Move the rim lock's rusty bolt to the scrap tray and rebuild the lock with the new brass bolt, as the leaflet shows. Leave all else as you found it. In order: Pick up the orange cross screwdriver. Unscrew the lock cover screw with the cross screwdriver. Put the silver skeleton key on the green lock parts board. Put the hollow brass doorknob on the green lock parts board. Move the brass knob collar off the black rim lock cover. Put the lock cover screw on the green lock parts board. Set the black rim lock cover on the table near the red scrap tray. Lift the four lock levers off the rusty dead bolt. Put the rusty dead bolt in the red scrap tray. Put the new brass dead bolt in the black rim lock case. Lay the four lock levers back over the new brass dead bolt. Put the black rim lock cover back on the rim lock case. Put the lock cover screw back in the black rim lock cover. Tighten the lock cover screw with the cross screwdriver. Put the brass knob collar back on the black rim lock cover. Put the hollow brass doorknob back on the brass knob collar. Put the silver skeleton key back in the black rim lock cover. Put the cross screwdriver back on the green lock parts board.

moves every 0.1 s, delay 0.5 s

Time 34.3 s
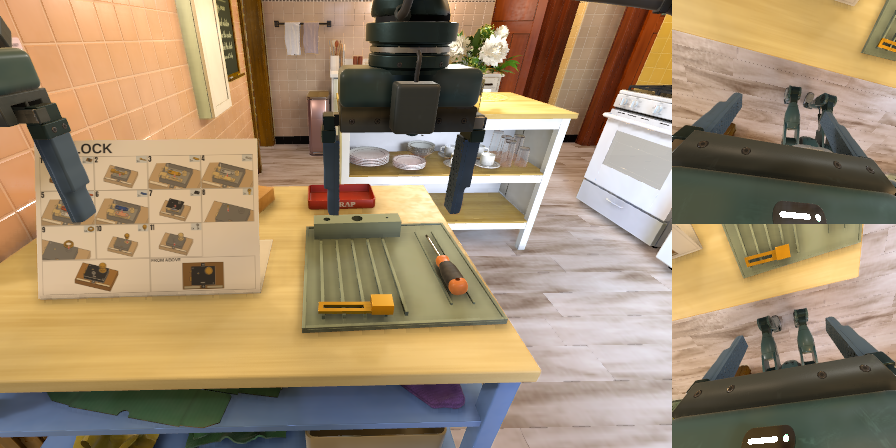C530 R517537323500600501600500503110e583495290 L431535313500600499600500503110e392490249 E498530

hold
R500497500 L500497500
R500491500e500491500 L500491500e500491500
R500482500e500482500 L500482500e500482500
R500476500e500478500 L500476500e500477500
R500475500e499478499 L500475500e501478500
R500478500e499479499 L500477500e501479500
R500481500e500480500 L500481500e500480500
R500484500e501481501 L500485500e499481500
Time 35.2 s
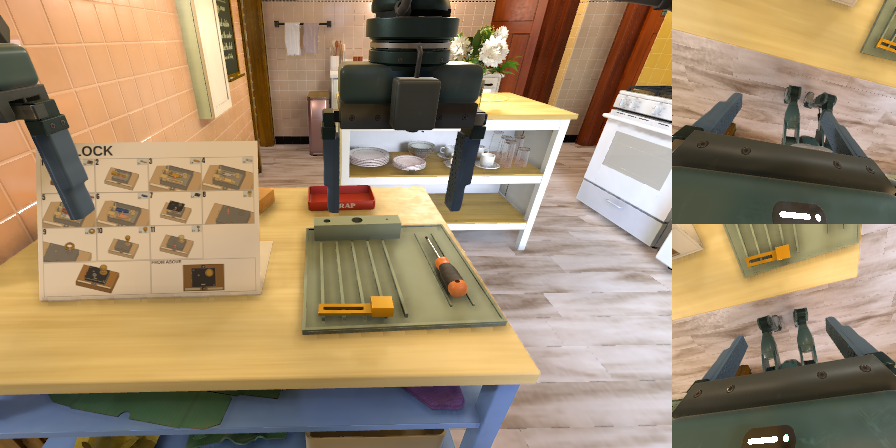C530 R517537323500600501600500503110e583495289 L431535313500600499600500503110e392489249 E498530

R500491500e502487501 L500492500e498487501
hold
hold
hold
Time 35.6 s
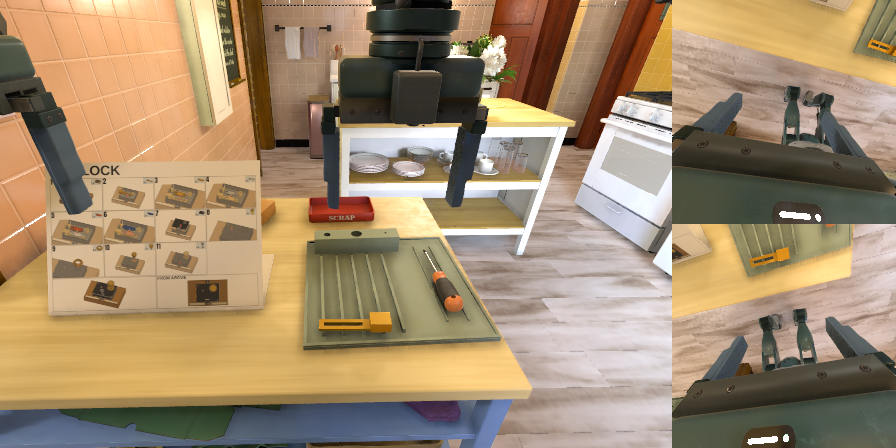C530 R517536323500600501600500503110e583495289 L431534313500600499600500503110e393489249 E498530

hold
hold
B500499500
B501496499
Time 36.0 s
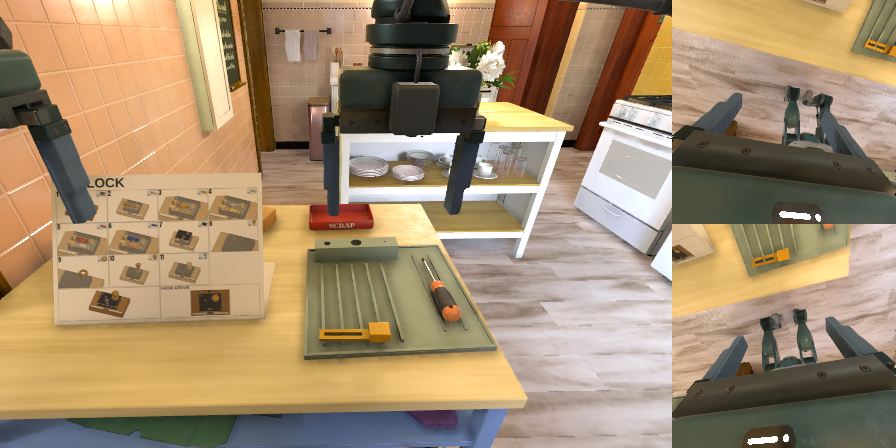C530 R517538323500600501600500503110e583495290 L431536313500600499600500503110e392490250 E498530

B502493498
B502490497
B503487497
B504483496
B504480495
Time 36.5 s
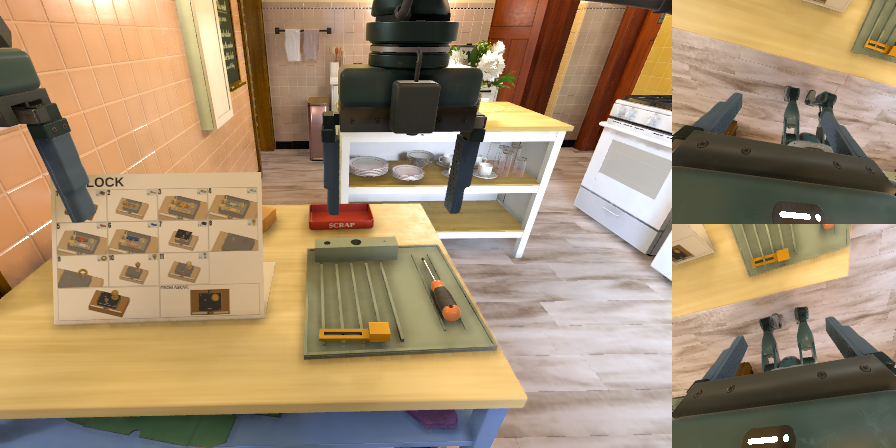C530 R517537323500600501600500503110e583495290 L431536313500600499600500503110e392490250 E498530

B504477494
B505475494
B506473493
B507470493
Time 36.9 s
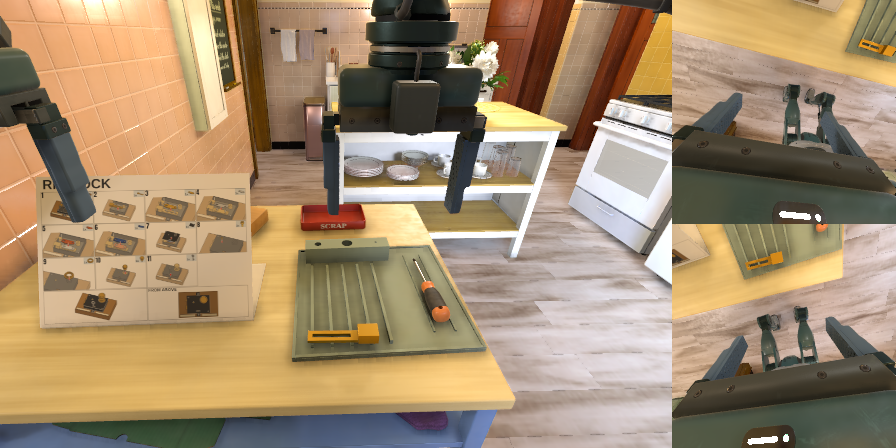C530 R517537323500600501600500503110e583495290 L431535313500600499600500503110e392490250 E498530

B507468492
B507467492
B507465491
B508463491
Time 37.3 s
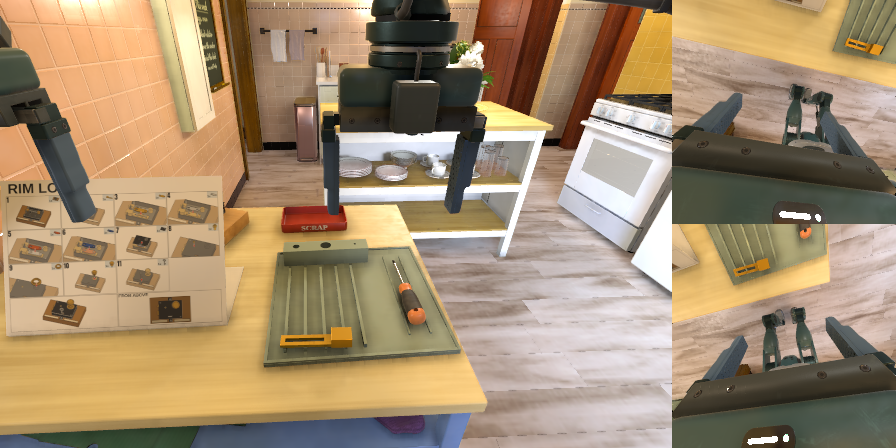C530 R517537323500600501600500503110e583495290 L431535313500600499600500503110e392490250 E498530

B508462490
B508462490
B508461490
R500500500 B509461491
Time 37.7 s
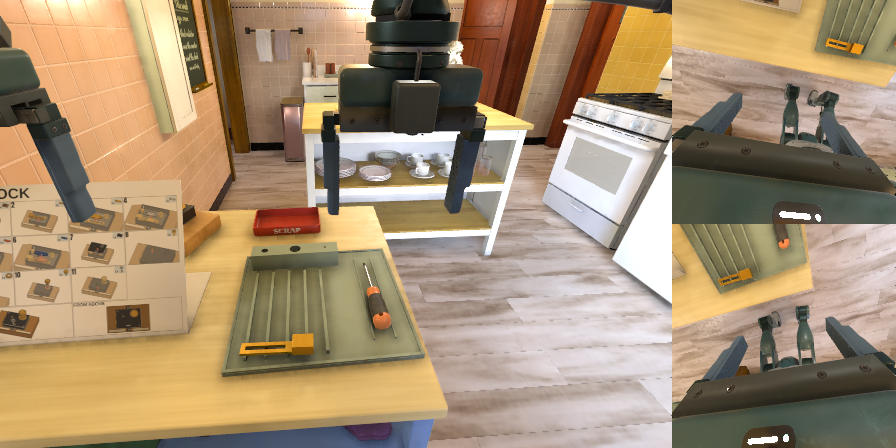C530 R517537323500600501600500503110e583495290 L431535313500600499600500503110e392490250 E498530

B509461490
B508462490
B508462491
B508462491
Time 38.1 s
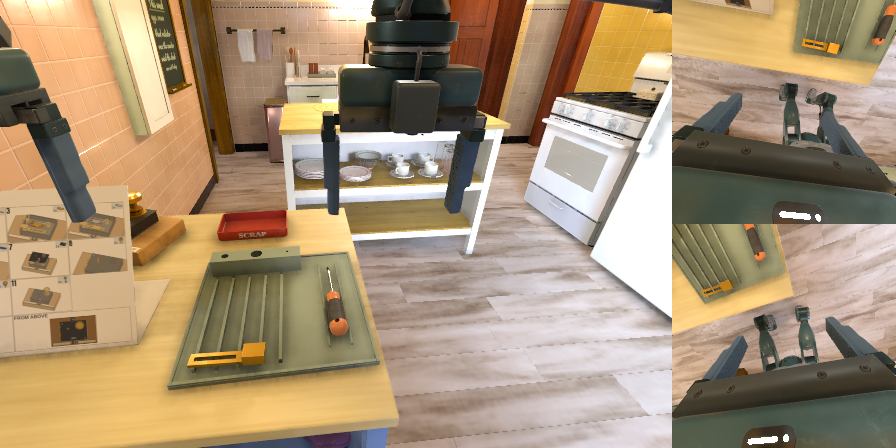C530 R517537323500600501600500503110e583495290 L431535313500600499600500503110e392490250 E498530

B507464491
B507466491
B507468492
B507470493
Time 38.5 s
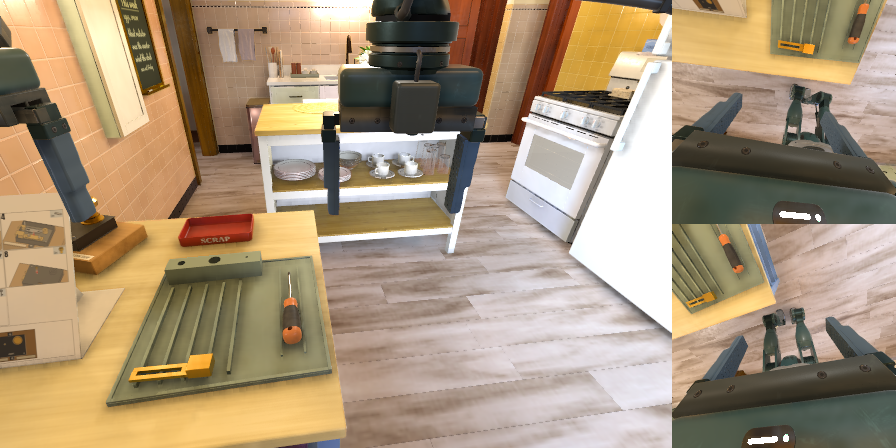C530 R517537323500600501600500503110e583495290 L431535313500600499600500503110e392490250 E498530

B506472493
B505474493
B505477494
B505480495
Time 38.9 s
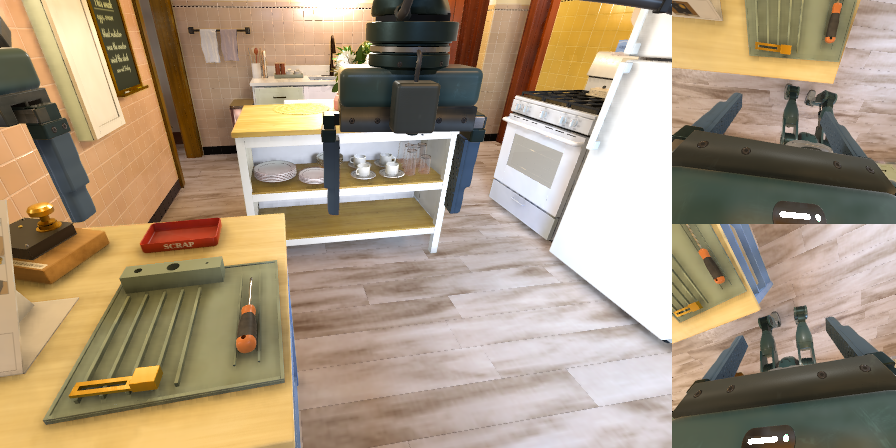C530 R517537323500600501600500503110e583495290 L431535313500600499600500503110e392490250 E498530

B504482496
B503485496
B502489497
B502492498
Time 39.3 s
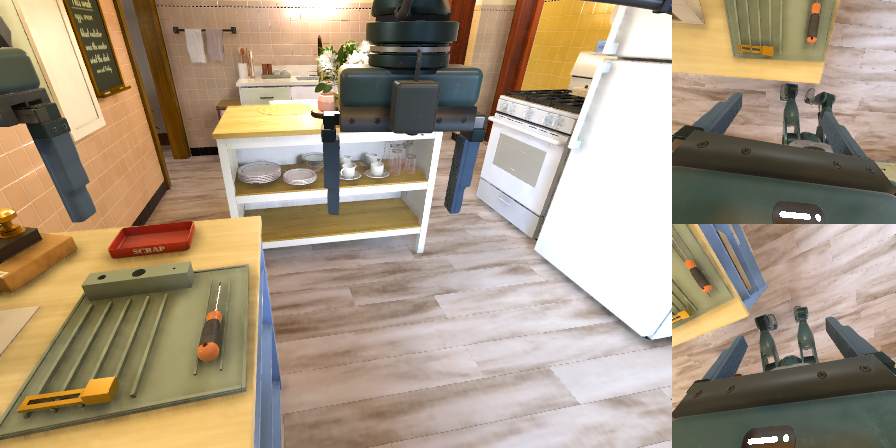C530 R517537323499600501600500503110e583495290 L431535313500600499600500503110e392490250 E498530

B501495499
hold
B501499501
B502497503
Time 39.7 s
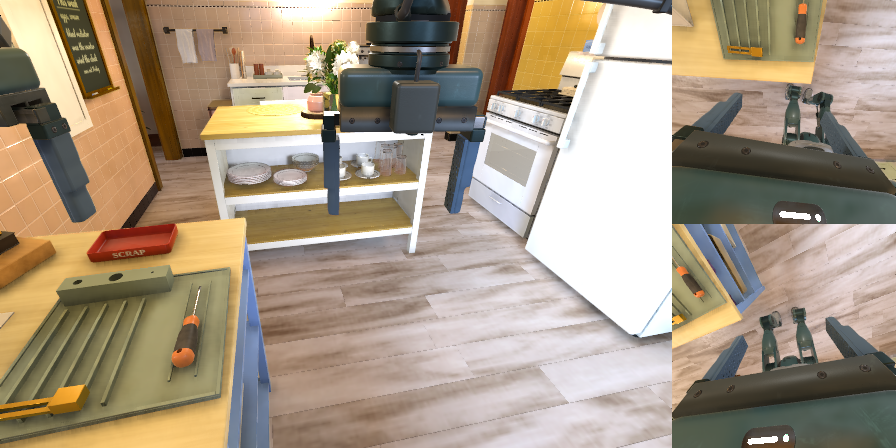C530 R517537323499600501600501503110e583495290 L431535313500600499600500503110e392490250 E498530

B503495505
B504493507
B506492510
B507490512
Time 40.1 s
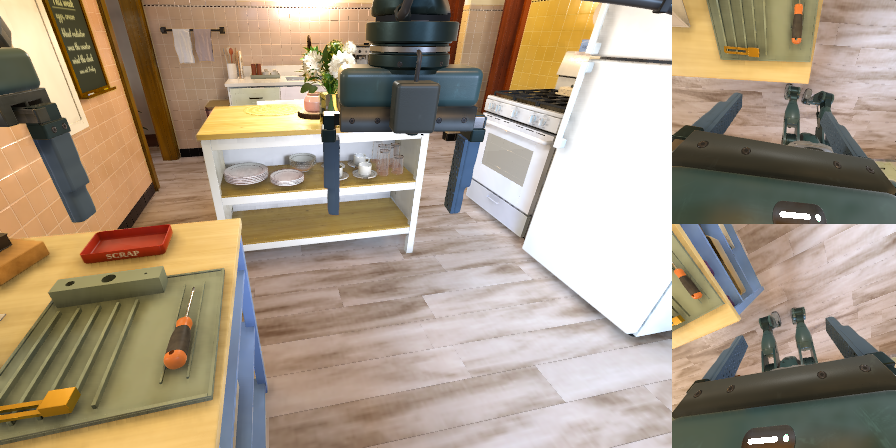C530 R517537323500600501600500503110e583495290 L431535313500600499600500503110e392490250 E498530

B508488513
B509487515
B510485517
B511483520
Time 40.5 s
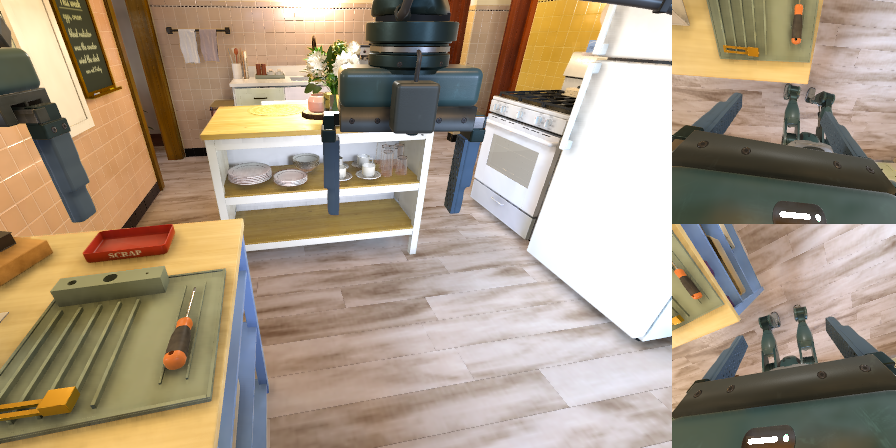C530 R517537323500600501600500503110e583495290 L431535313500600499600500503110e392490250 E498530

B512482521
B514481523
B515479524
B516477526
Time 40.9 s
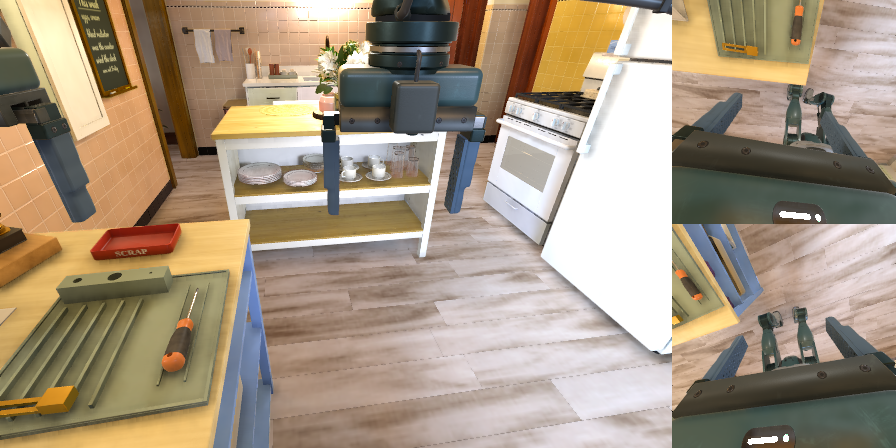C530 R517537323500600501600500503110e583495290 L431535313500600499600500503110e392490250 E498530

B517476528
B518475530
B519473532
B520472533
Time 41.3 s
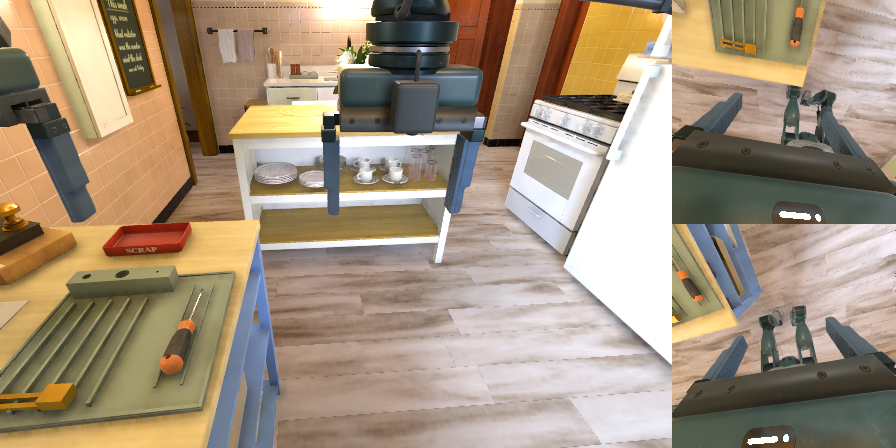C530 R517537323500600501600500503110e583495290 L431535313500600499600500503110e392490250 E498530

B521470535
B521470535
B522469537
B523468538
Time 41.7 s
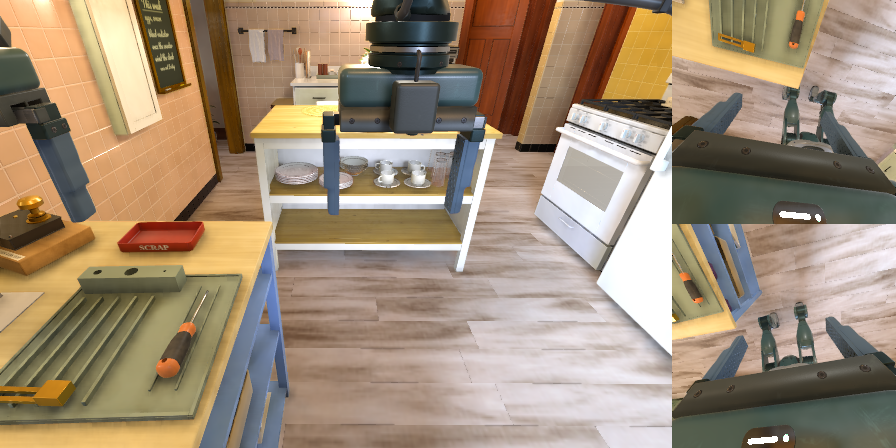C530 R517537323500600501600500503110e583495290 L431535313500600499600500503110e392490249 E498530

B524467539
B525466541
B525465541
B525464542
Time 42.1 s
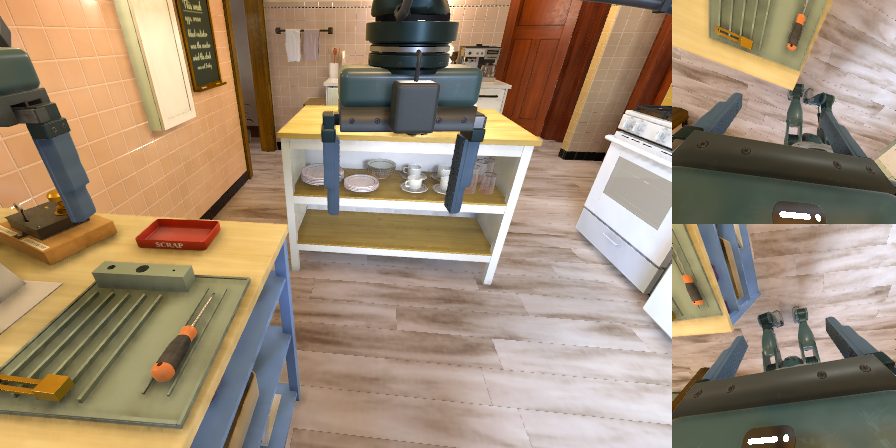C530 R517537323500600501600500503110e583495290 L431535313500600499600500503110e392490250 E498530

B526463543
B527463544
B527463545
B528462546
